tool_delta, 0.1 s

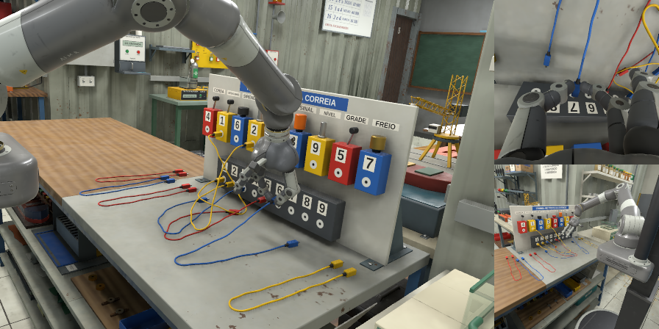R 101 349 971, 8 96 28, -78 -11 61, 7, tips 0 -15 174, 30 99 175, 0 15 176, -30 102 173. Base. Camera 467, 2 27 96, 100 -9 0

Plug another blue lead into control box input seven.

R486506529493491506493t500528485i500499501m500457474r500499500 B500500500
